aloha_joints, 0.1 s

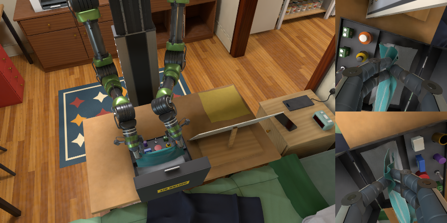R joints -7 11 95 -7 -61 -158, 630 -151 160, 10 14 -99, -98 19 -7, 0, tips 0 -8 146, 12 5 147, -12 5 148. L joints -26 21 82 -32 -70 -142, 631 36 161, 4 13 -99, 98 19 7, 0, tips 0 7 144, 12 -7 146, -12 -8 145. Torso joints 744. Base. Camera 1245 -159 1198, -61 15 -77, 29 96 -4
[-0.462, 0.359, 1.425, -0.561, -1.223, -2.485, 0.00, 0.000, 0.007, 0.144, 0.012, -0.007, 0.146, -0.012, -0.008, 0.145, -0.120, 0.187, 1.660, -0.117, -1.062, -2.764, 0.00, 0.000, -0.008, 0.146, 0.012, 0.005, 0.147, -0.012, 0.005, 0.148, 0.744, 0.000, 0.000, 0.000]

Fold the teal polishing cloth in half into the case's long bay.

[-0.473, 0.331, 1.463, -0.566, -1.242, -2.482, 0.00, 0.000, 0.000, 0.141, 0.012, -0.001, 0.143, -0.012, -0.002, 0.143, -0.122, 0.157, 1.700, -0.121, -1.074, -2.762, 0.00, 0.000, 0.005, 0.140, 0.012, -0.005, 0.142, -0.012, -0.007, 0.142, 0.744, 0.000, 0.000, 0.000]
